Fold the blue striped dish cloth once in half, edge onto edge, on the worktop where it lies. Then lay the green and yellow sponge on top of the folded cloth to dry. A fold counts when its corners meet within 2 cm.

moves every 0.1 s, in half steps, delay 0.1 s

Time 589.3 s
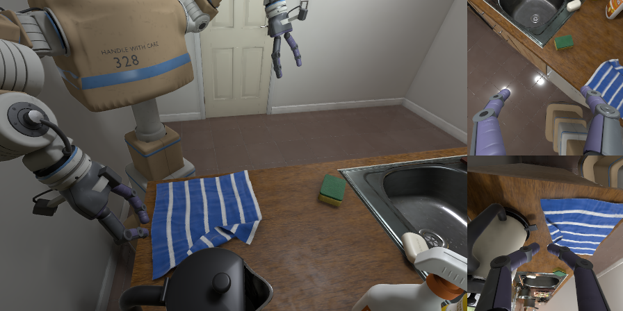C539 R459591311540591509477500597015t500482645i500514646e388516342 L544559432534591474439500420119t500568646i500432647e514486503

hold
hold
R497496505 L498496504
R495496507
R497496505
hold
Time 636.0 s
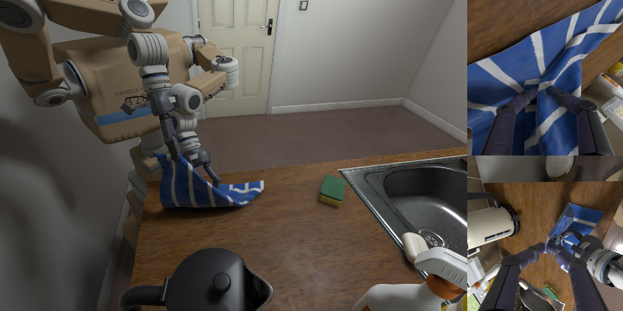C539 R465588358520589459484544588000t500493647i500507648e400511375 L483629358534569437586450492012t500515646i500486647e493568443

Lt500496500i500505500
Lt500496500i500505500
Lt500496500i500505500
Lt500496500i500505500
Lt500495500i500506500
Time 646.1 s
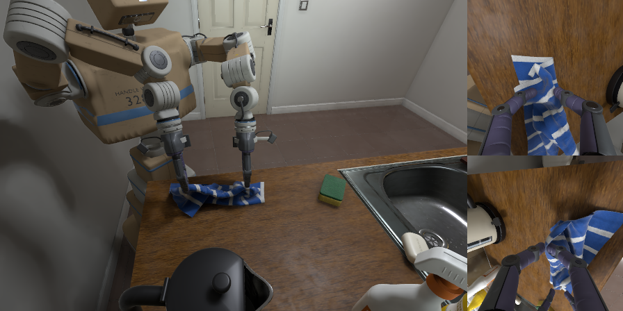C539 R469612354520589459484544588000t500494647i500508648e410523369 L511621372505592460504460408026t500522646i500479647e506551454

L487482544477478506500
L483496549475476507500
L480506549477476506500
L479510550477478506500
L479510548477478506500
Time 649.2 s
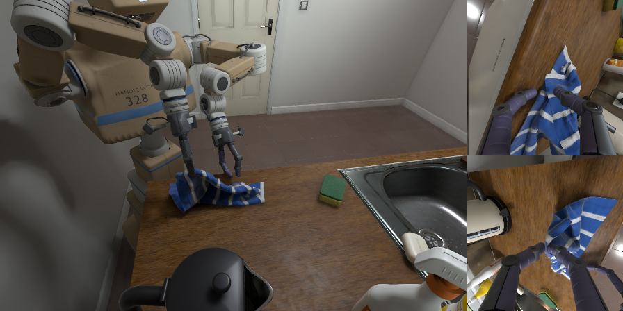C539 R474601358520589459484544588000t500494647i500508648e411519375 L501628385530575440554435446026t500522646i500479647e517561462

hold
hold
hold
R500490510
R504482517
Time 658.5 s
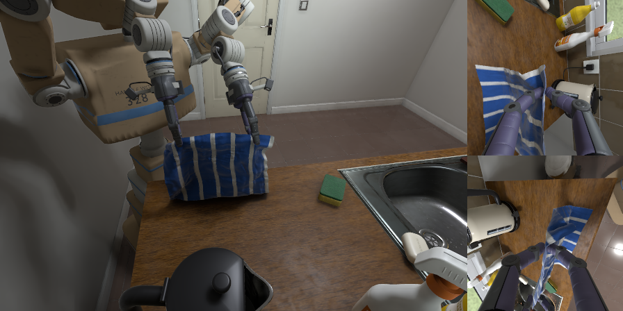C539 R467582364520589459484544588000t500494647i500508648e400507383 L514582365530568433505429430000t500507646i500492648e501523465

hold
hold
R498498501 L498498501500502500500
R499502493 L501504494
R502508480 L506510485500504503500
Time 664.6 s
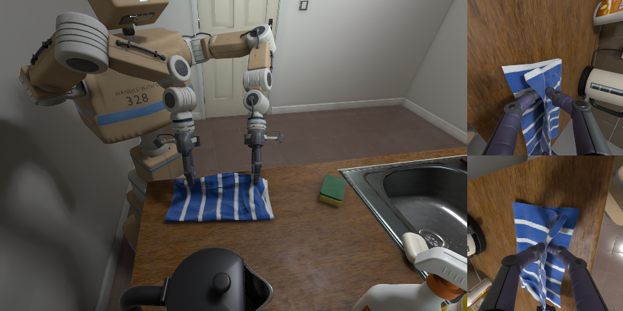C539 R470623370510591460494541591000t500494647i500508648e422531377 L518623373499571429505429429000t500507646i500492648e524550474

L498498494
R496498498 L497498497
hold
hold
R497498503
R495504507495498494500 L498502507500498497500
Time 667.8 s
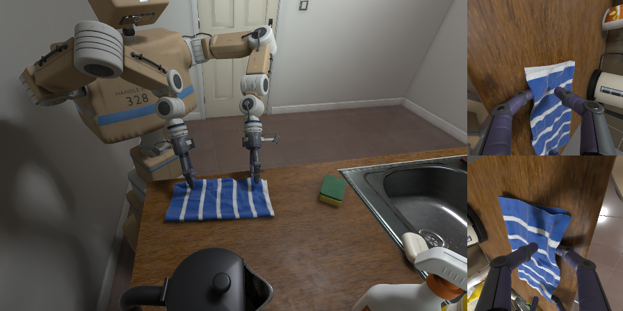C539 R469630375526583450494553585023t500479646i500519646e427536381 L518630380505572430505430429028t500524646i500479646e525551477

Rt500502500 Lt500499500
R497496500i500499500 L496496498i500496501
R497494497
R498494494 L496494495i500496501
R498494494 L497492497i500496501
R497494500503500500500 L497492503
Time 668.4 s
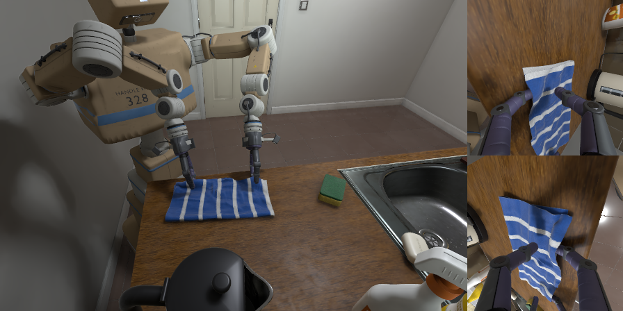C539 R469630374526583450494553585022t500480646i500519647e426535380 L518629379504572431505430428030t500524646i500477647e525551476

R497492505507500499500 L496492511
R496492511509500498500 L497492518i500501500
R495492517507500499500 L498490522
R495490519507500499500 L496488524
R496486521507498499500e492488496 L495484522
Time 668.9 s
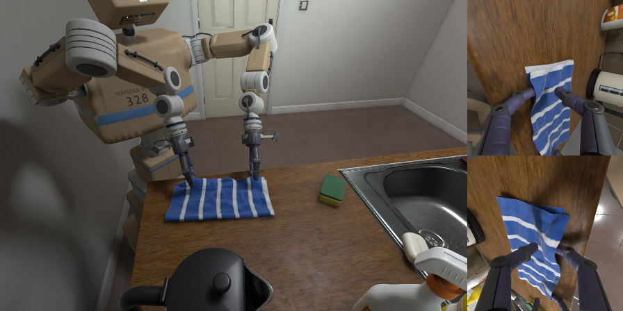C539 R469628377526585455494548587022t500480646i500519647e424534378 L518628383504572430505430428031t500524646i500476647e526549480

R495480517509498498500e487482493 L497476518
R496472511509500498500 L497468515
R497460503509500498500 L496458508
R497454500509498498500 L497452505
R497456497507498499500 L497456503
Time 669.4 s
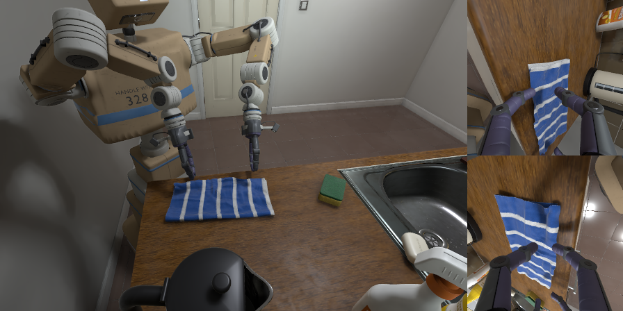C539 R469623380528588461494542590022t500480646i500519647e420529376 L518622387504572430505430429031t500524646i500476647e527545484

R497464497507500499500 L496464501
R497478497506500501500 L497478500
R497490500503500500500 L497490500
hold
R497498500
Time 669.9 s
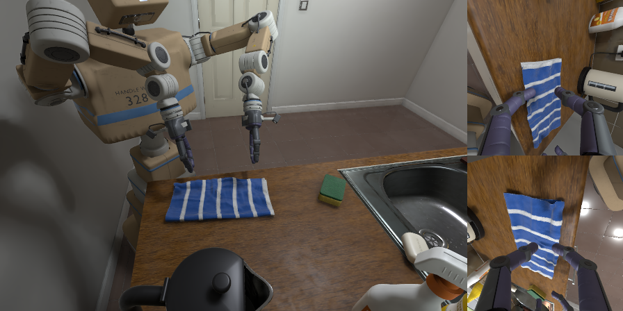C539 R469616379528590466494537593022t500480646i500519647e415525373 L518615387504572430505430428031t500524646i500476647e526541485

R496498498 Lt500506500i500495499
R490492490 L503496500502500496500t500518500i500483499
R481486482501500502500 L510496497504500492500t500528500i500472500
R471476470504502505500 L521494494507500487500t500534500i500464500
R461468457505502506500 L531494491511502481500t500523500i500472500
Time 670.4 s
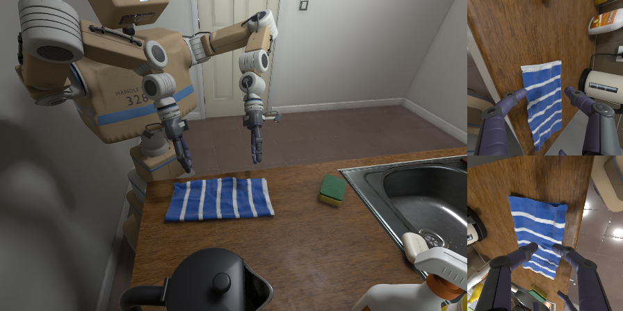C539 R466614377528590466493537593022t500480646i500519647e413524371 L519614387507573432502431427074t500546647i500456647e525540485

R456464451505502506500 L542494489512504477500t500514499i500484499
R456464451505502506500 L547492488513504474500t500507499
R456464451505502506500e439484469 L547492488513504472500
R456464451505502506500 L545492489513504472500t500502500e480500462
R456464451505502506500 L545494489514504473500t500499500e481506464
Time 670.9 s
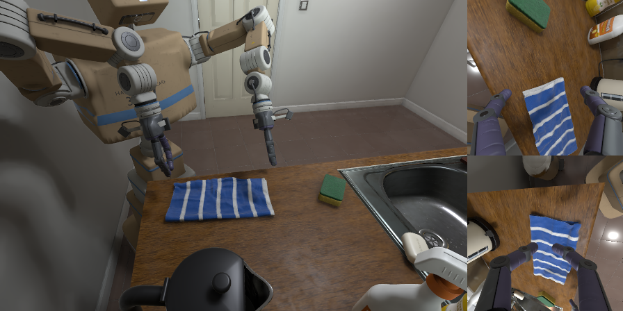C539 R456606364522593470493532595022t500480646i500519647e398520362 L532613383521577440485441420116t500568646i500435647e521537478

R457464453505502506500e443482490 L548496490514502473500e481512461
R458464454505502506500e448480496 L548498490514502473500e483516463
R459464456505502506500e454488494 L548498490513504472500e481516461
R467472465504502505500 L547500491513504472500e480518462
R477480475503502503500 L548502490513502472500e481528461
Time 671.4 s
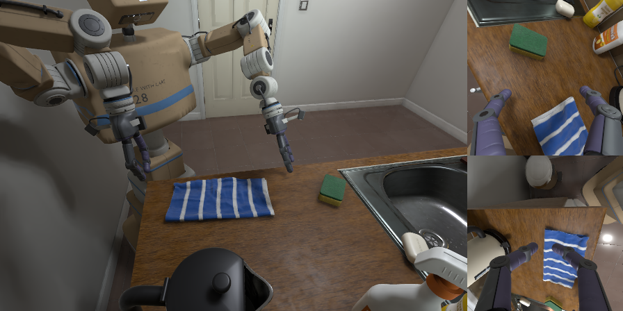C539 R445597351517595475493527596022t500480646i500519647e383516358 L545613380538577449470458414115t500566646i500435647e516539469

R488488489 L548502490513502474500e483532463
L547504491514504473500e483538463
L548506492513504472500e482540465
L548508492513504472500e480544462
L548506490513504472500e474546462
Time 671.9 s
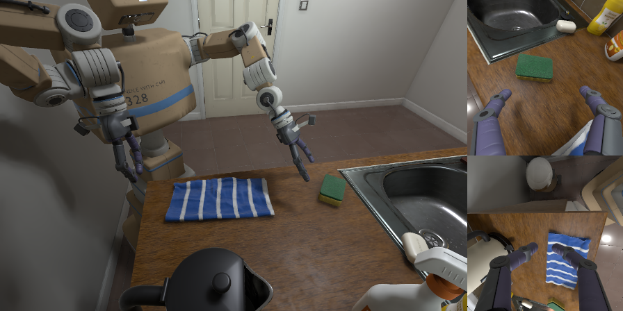C539 R443595349516596476493526596022t500480646i500519647e379516357 L560615377556571458458480411115t500566646i500435647e511549459

L547506491511504473500e474550462
L545508492511502476500e470554465
L539508494511502478500e471560467
L527502496508502481500
L517504502506502488500
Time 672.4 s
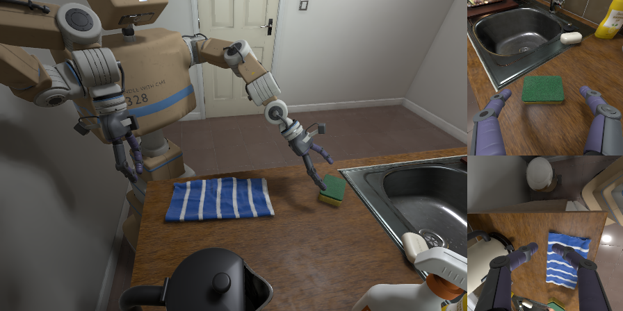C539 R443595349516596476493526596022t500480646i500519647e379516357 L571618374568563463454498411115t500566646i500435647e504561451

hold
L499498506499500498500
hold
hold
hold
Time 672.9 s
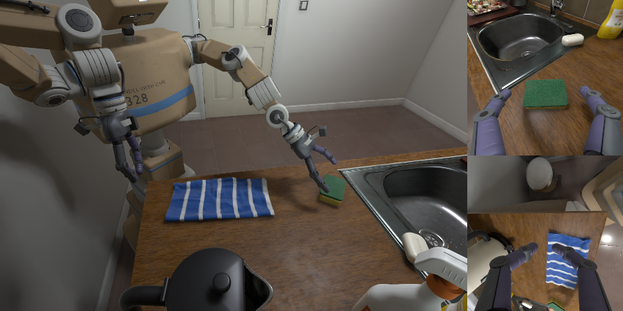C539 R443595349516596476494526596022t500480646i500519647e379516357 L572618374570561463453500412115t500566646i500435647e504562450

hold
hold
R501498504
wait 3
R498496504 L501506504
L503518503
L504524502
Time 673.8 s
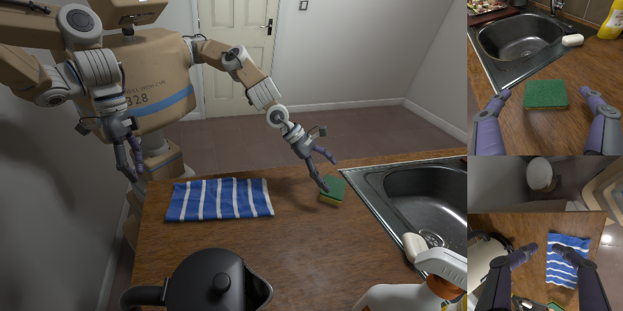C539 R443595349516596476494526596022t500480646i500519647e379516357 L573619374570561463454500411115t500566646i500435647e503564449

L502520496499502498500
L503528500e469552484
Re504502499 L503536507500500500500e496538501
L503536510
Re507496497 L502528509e517526515
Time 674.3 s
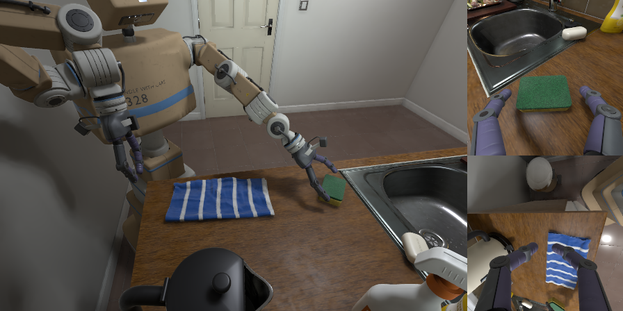C539 R443595349516596476494526596022t500480646i500519647e379517358 L575628373570561463453500412115t500566646i500435647e498575446

L499520508500498500500
Re512488493 L502500509e518506516
Re514494492 Le521502516
Re514482489 Le529480520
Re516486487 Lt500490500i500509500e529482520
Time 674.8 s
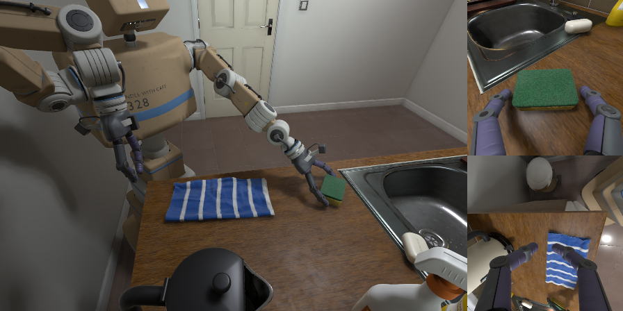C539 R443595349516596476494526596022t500480646i500519647e379518359 L575631373570561463453500412115t500566646i500434647e497579446

Re516486487 Lt500488500i500512500e530484522
Re514486489 Lt500490500i500511500e530484522
Re513486487 Lt500494500i500511500e530482522
Re513486487 Lt500496500i500505500e529482520
Re513486487 Lt500495500i500505500e529482520
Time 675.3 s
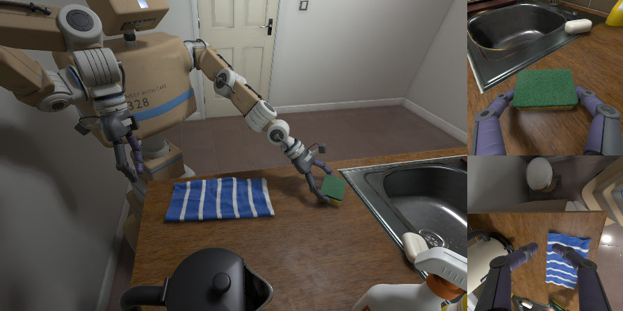C539 R443595349516596476494526596022t500480646i500519647e379518359 L575631373570561463453500412090t500554646i500448647e497579446

Re513486487 Lt500502500i500503500e529482520
Re513486487 Lt500501500i500508500e529482520
Re514486489 Lt500499500i500508500e529482520
Re514486489 Li500508500e529482520
Re514486489 Lt500496500i500507500e529482520
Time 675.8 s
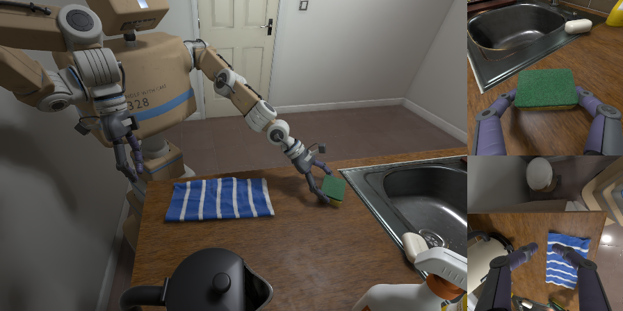C539 R443595349516596476494526596022t500480646i500519647e379518359 L575631373570561463453500411085t500554646i500453647e497579446

Re514486489 Lt500496501i500507500e529482520
Re514486489 Lt500495501e529482520
Re514486489 Li500507500e529482520
Re514486489 Le529482520
Re514486489 Lt500496500e529482520
Re514486489 Le529484520
Re514486489 Lt500496500i500506500e529484520
Re514486489 Le529484520
Re514486489 Lt500498500i500505500e529482520
Re514486489 Li500504500e529482520
Re514486489 Li500503500e529482520
Re514486489 L498494507e529480520
Re511486488 L498482507t500498500e528472519
Re512484490 L491464505i500503500e532458521
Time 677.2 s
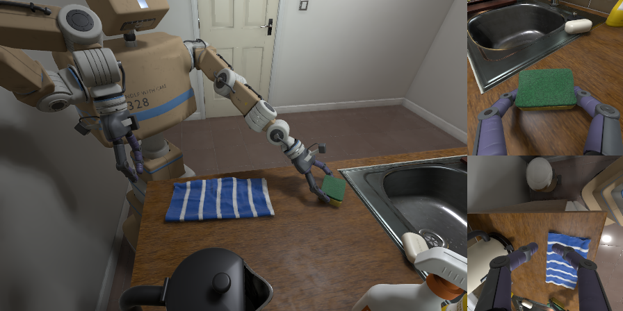C539 R443595349516596476494526596022t500480646i500519647e379517359 L575631373570561463453500412081t500552646i500455647e498576446

L480446503e536460522
L480454526
L481458531i500504500
L482458512t500496500i500506500
L487484506
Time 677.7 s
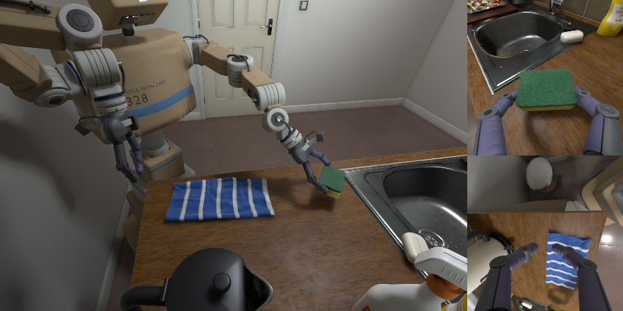C539 R443595349516596476493526596022t500480646i500519647e379516358 L570620372570561463454500411081t500552646i500455647e506567451

L494492505
L497496505
Lt500498500i500504499
hold
Li500503500
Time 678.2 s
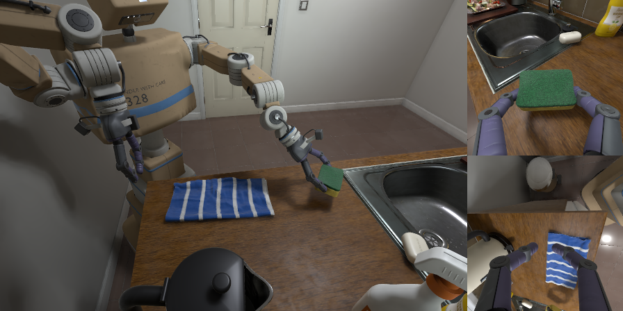C539 R443595349516596476494526596022t500480646i500519647e379516358 L570619372570561463454500411080t500552646i500455646e506567452

hold
L496496508
L496496511t500498500
Lt500497500i500505500
L498498507i500507500
Lt500496501
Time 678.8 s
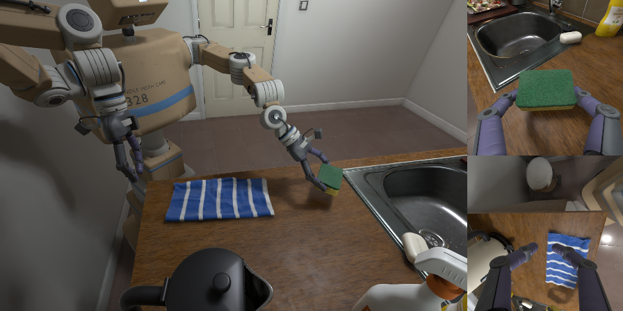C539 R443595349516596476494526596022t500480646i500519647e379516358 L570619373570561463454500411081t500552646i500454647e508566453

R500498503
L491496505500502500500t500497500
L480496503500506500500i500504500
L461496503500514500500t500498500
L439496500500522500500i500503500
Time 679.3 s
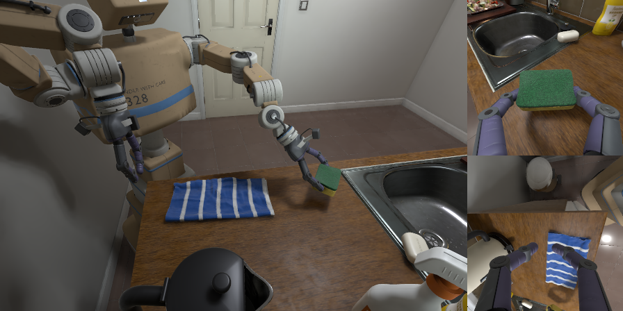C539 R443595349516596476494526596022t500480646i500519647e379516358 L565619373568561460449500414079t500551646i500455647e511566455

L419496501500530500500t500498500
L405496500501536502500t500498500
L401496498501538502500
L402496497500538500500
L399496496500538500500
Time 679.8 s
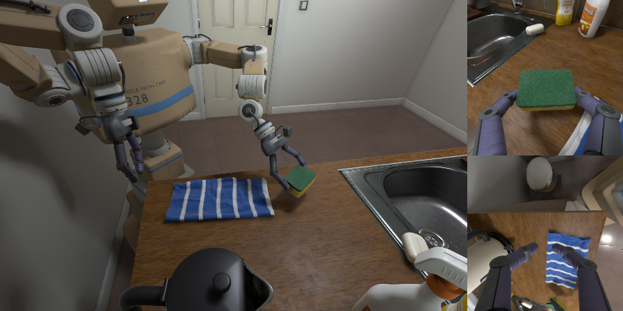C539 R443595349516596476494526596022t500480646i500519647e379516358 L542619371553561441426501433081t500552646i500455647e519563465

L401496495501538502500
L398494495500538503500
L399494496501540502500
L403496494500538500500
L401496492500538500500
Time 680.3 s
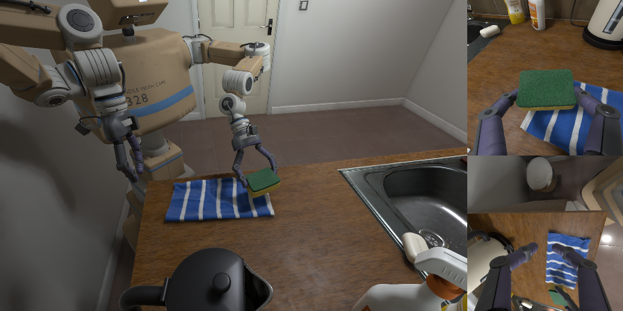C539 R443595349516596476494526596022t500480646i500519647e379516358 L515618369531561427408501462081t500552646i500455647e521562467

L403498494498538501500
L407498496500538503500
L423512497501530502500
L443534500500516500500
L466544499500506500500
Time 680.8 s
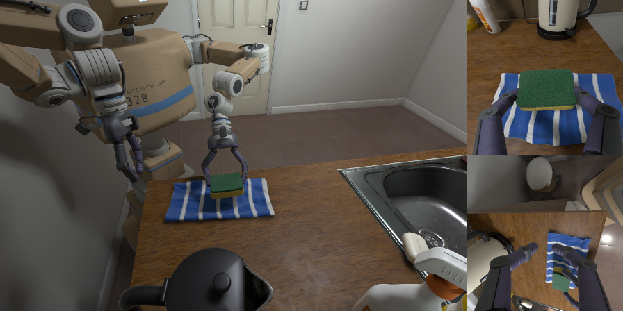C539 R443595349516596476494526596022t500480646i500519647e379516358 L495620367510562422401500487081t500552646i500455647e520562466

L480540501
L491528502
L498520504
L500514503t500499500i500501500
Lt500505501i500492501
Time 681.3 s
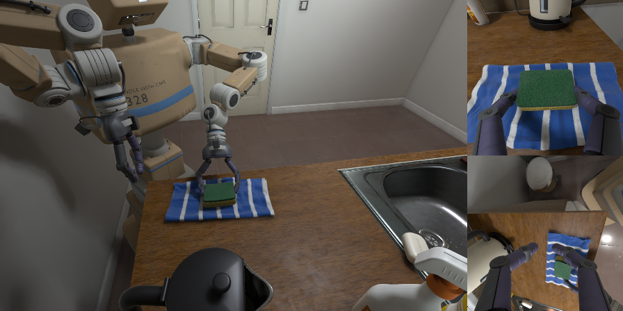C539 R443595349516596476494526596022t500480646i500519647e380516358 L491630367509562422401500489081t500552646i500455647e519569464

Lt500511501i500483500
Lt500510500i500482499
Lt500509500
Lt500505499
hold
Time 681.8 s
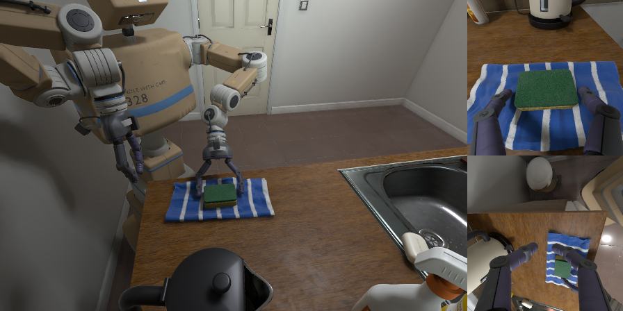C539 R443595349516596476494526596022t500480646i500519647e379516358 L491630367509562422401500489115t500566646i500435647e519569464

hold
hold
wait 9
L500492503
L500482503
L501466504
